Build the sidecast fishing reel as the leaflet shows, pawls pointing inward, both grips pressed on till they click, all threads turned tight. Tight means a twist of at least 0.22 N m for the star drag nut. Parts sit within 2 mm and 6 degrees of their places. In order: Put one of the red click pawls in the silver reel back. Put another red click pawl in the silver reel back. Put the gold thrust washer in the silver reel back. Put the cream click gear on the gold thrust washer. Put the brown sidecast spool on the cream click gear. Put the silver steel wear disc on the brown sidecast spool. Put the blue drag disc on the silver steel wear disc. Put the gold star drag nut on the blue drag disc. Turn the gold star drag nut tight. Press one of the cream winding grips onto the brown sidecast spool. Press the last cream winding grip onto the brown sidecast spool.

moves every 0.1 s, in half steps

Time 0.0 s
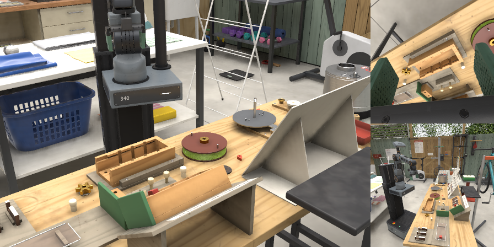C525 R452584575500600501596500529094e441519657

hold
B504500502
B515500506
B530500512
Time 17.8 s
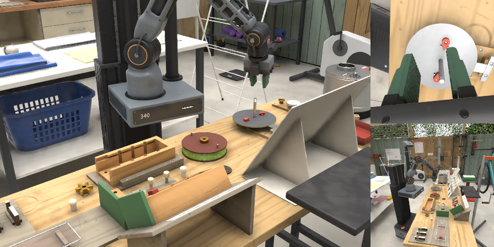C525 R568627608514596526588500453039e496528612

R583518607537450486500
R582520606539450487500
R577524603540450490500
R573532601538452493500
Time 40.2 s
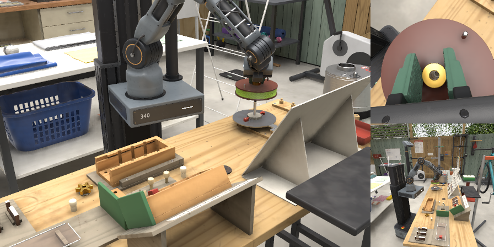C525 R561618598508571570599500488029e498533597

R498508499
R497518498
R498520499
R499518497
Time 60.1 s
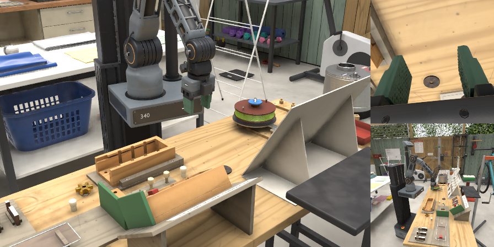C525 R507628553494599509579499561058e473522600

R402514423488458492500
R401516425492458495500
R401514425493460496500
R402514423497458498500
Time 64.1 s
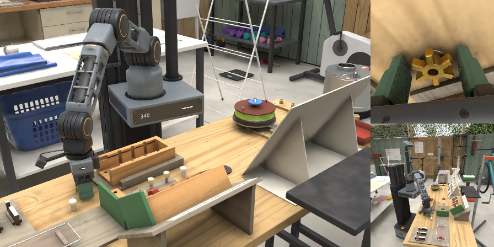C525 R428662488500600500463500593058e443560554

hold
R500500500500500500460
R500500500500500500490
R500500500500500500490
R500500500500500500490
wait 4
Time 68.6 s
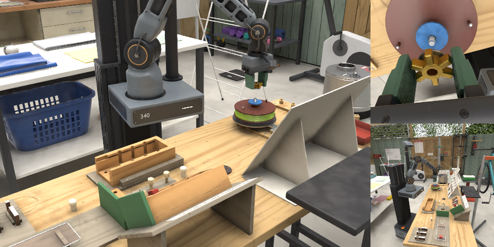C525 R561624594500600499413499450044e493526612

hold
R500500500
R500504500
R500518500
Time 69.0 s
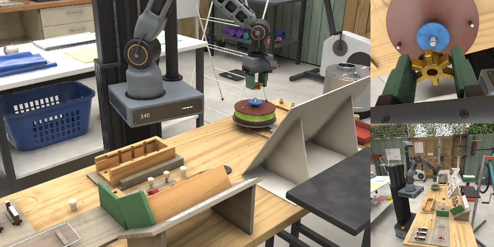C525 R561625594500600499413500450044e493527612

R498534499
R498538499
R498532499
R498524499
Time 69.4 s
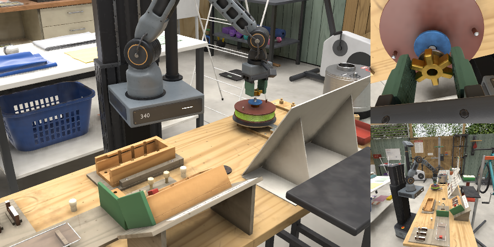C525 R560632594500600500413499450044e497529611

R500518500
R500516500
R500514500
R500508500
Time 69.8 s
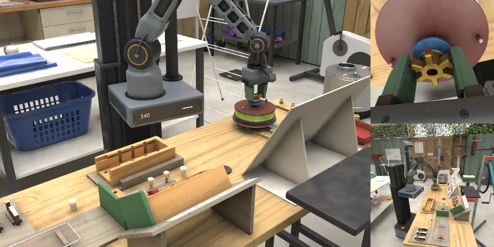C525 R561635594500600500414500450044e499530610

hold
hold
R499506502500544500500
R499506502502588501500
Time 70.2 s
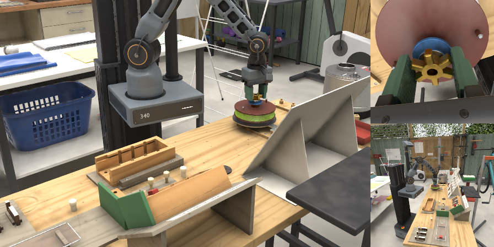C525 R561635594500600500405500469044e499530610

R499506502503608499500
R500506500501608498500
R500504500503610499500
R500504500503610499500
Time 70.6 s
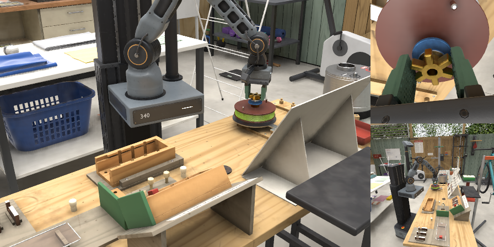C525 R560635594500600500411500545044e499530610

R500504500501610498500
R500504500501610498500
R500504500501610498500
R500504500501610498500
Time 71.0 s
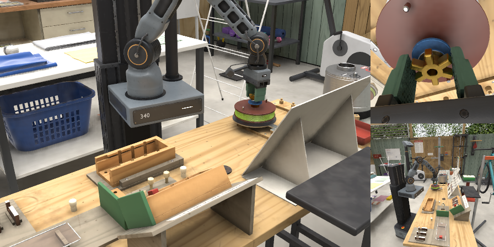C525 R560635594500600500470500595044e499530610

R500504500501610498500
R500504500501610498500
R500504500501610498500
R500504500501610498500
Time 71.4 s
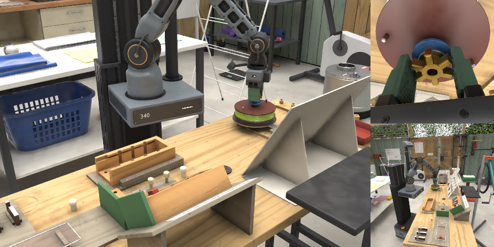C525 R560635594499600500547501588044e499530610

R500504500501610498500
R500504500501610498500
R500504500501610498500
R500504500501608498500
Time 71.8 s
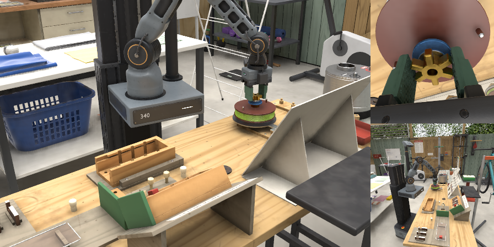C525 R560635594499600500596501529044e499530610

R500504500501612498500
R500504500501610498500
R498504499501610498500
R498504499501610498500
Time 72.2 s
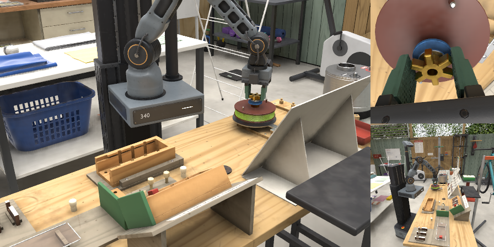C525 R561635594499600500587501452044e499530610

R498504499501610498500
R498504499500602500511
R498504499500564500500
R498504499498526499500
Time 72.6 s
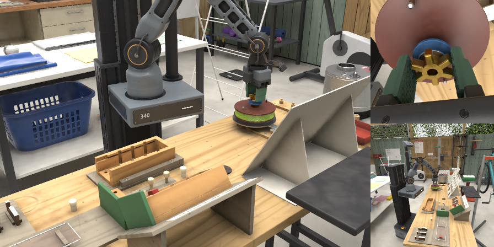C525 R561635594500600500547500412044e499530610

hold
hold
hold
R500498500500496500500
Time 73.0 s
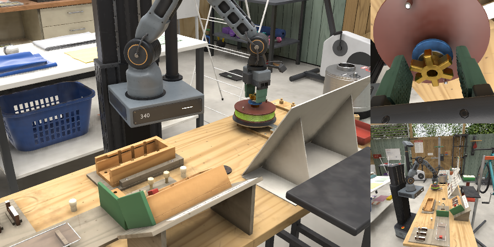C525 R560636594500600500546500411055e499530610

R500498500500484500500
R500498500500464500500
R500498500500432500500
R500498500500402500500
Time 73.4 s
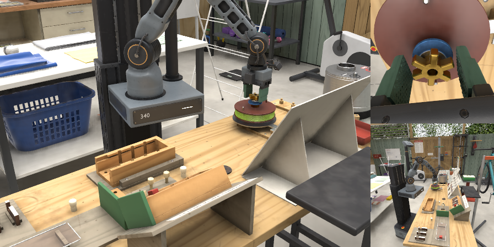C525 R560636594500600500575500433055e499530610

R500500500500390500500
R500500500500386500500
R500500500500386500500
R500500500500388500500
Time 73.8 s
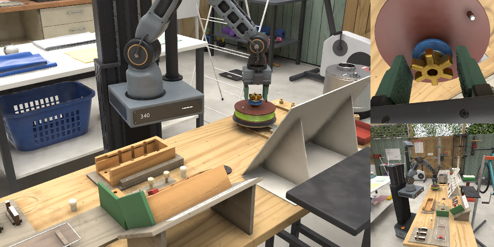C525 R560636594500600500600500510055e499530610

R500500500500386500500
R500500500500386500500
R500500500500386500500
R500500500498386499500
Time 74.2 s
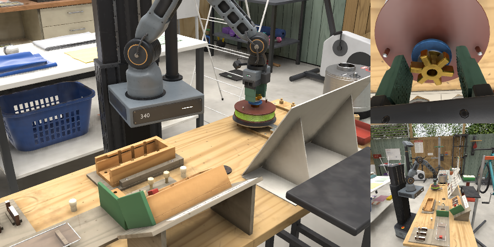C525 R561636594500600500560500580055e499530610

R500500500498386499500
R500500500499386502500
R500500500499386502500
R500500500500386500500
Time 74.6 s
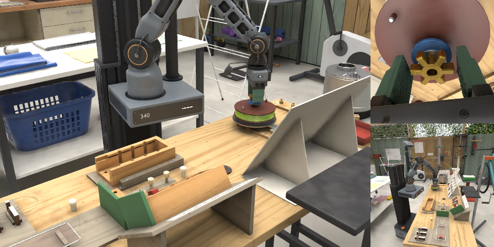C525 R561636594500600500491500600055e499530610

R498500499500386500500
R498500499500386500500
R500500500500388500500
R500500500498386499500
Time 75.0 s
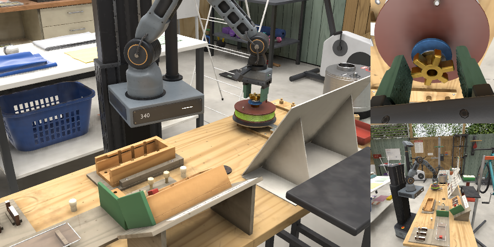C525 R561636594500600500415500552055e499530610

R500500500498386499500
R500500500500388500500
R500500500500386500500
R500500500500388500500
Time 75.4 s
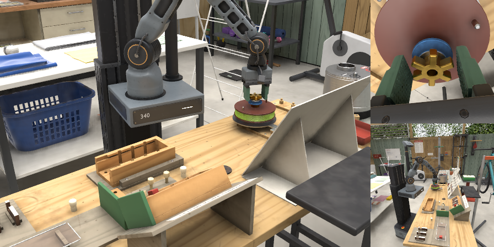C525 R561636594500600500404500472055e499530610

R500498500500386500500
R500500500498394499460
R500500500498420499460
R500500500500454500460
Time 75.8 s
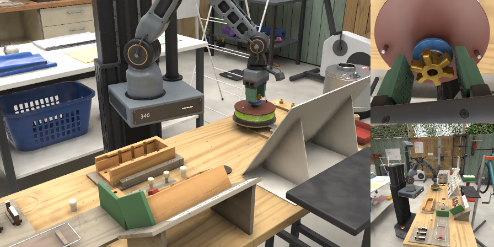C525 R561636594500600500441500419048e499530610

R500500500500480500460
R500500500500494500460
R500500500500500500490
R500500500500500500490
R500500500500500500490
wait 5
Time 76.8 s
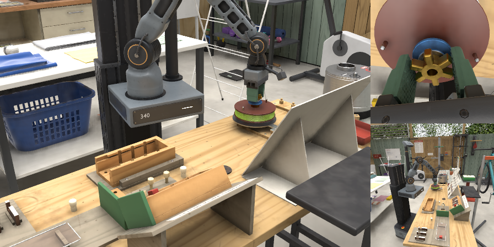C525 R561636594500600500446500416044e499530610

R500500500500546500500
R500500500500590500500
R500500500500608500500
R500500500500608500500
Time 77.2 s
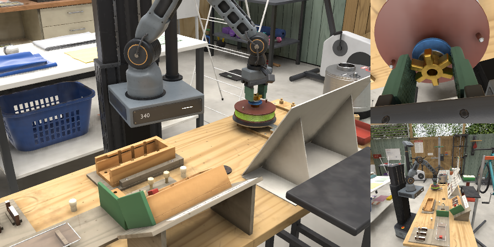C525 R561636594500600500407500462044e499530610

R500500500500610500500
R500500500503610499500
R500500500503610499500
R500500500500612500500
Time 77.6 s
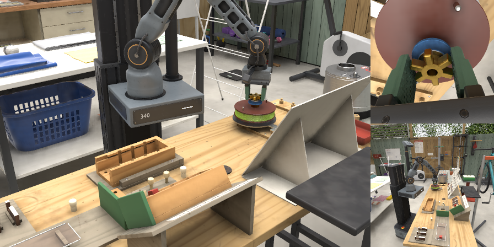C525 R561636594500600500409500540044e499530610

R500500500500612500500
R500500500501610498500
R500500500501610498500
R500498500501612498500
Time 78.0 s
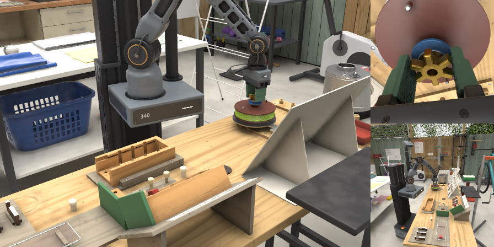C525 R561636594500600500466500594044e499530610

R500498500501610498500
R500498500501610498500
R500498500501610498500
R500498500501610498500
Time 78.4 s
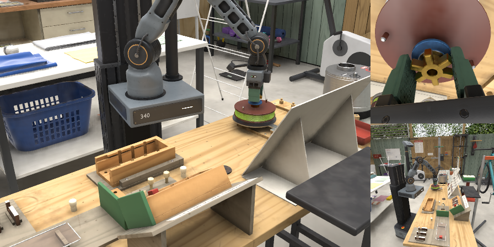C525 R561636594499600500545501589044e499530610

R500498500501610498500
R500498500501610498500
R500498500501610498500
R500498500501610498500
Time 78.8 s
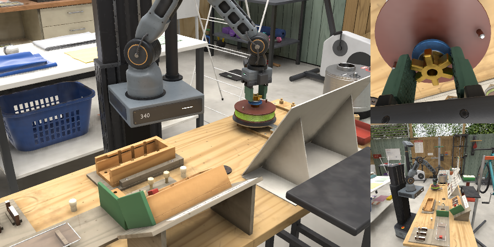C525 R561636594499600500595501531044e499530610

R500498500501610498500
R500498500501612498500
R500498500501610498500
R500498500501608498500
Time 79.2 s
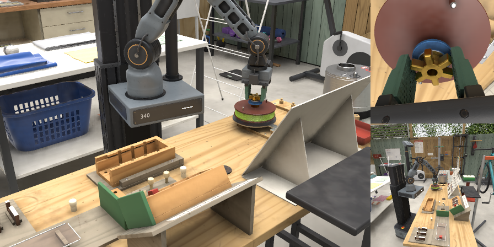C525 R560636594499600500588501452044e499530610

R500498500499610497500
R500498500498604499511
R500498500500566500500
hold
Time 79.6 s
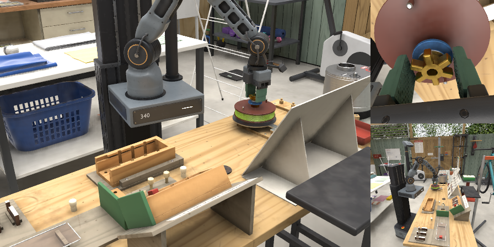C525 R561636594499600501546501411053e499530610

hold
R500500500498496499500
R500502500498484499500
R500502500500464500500
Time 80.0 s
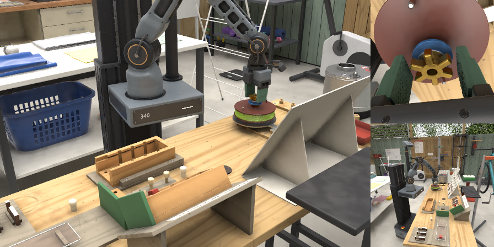C525 R561636594500600500553500415055e499530610

R500502500500430500500
R500500500500402500500
R497500501500390500500
R498500499500388500500
